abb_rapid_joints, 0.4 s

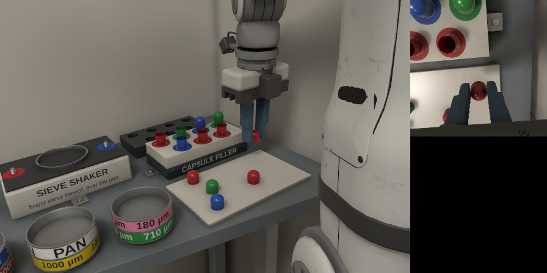R joints 26 1 126 1 52 -28, 394 -156 57, 3 1 -100, 3 -100 -1, 21. Torso joints 323. Camera -38 210 305, 78 -47 -41, -54 -84 -5
MoveAbsJ [25.6,1.1,125.8,1.2,51.8,-28.0], vmax, fine, tool0;
g_MoveTo 20.7;
Set_torso [322.9];

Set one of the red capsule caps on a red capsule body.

MoveAbsJ [20.4,1.1,121.4,4.8,49.5,-24.9], vmax, fine, tool0;
g_MoveTo 17.8;
